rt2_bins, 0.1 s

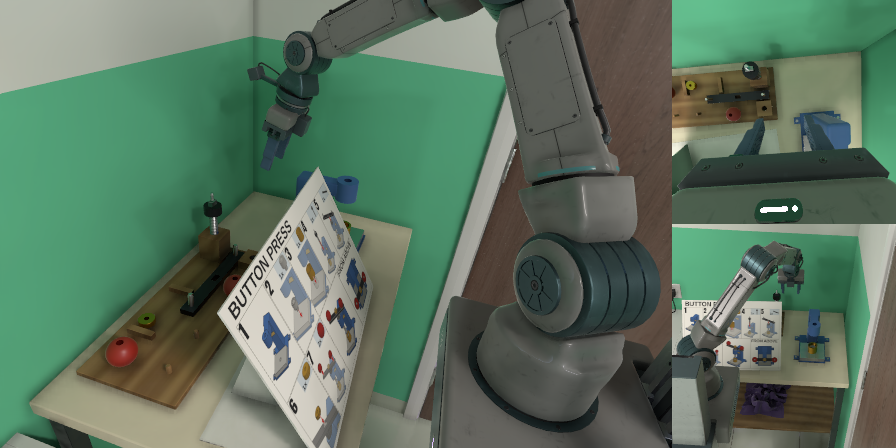R 568 -310 248, 28 -1 -96, 0 -100 1, 56. Base. Camera 256 434 594, 18 -83 -52, -96 -27 11

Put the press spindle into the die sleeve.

0 144 137 122 127 138 128 125 128 128 128
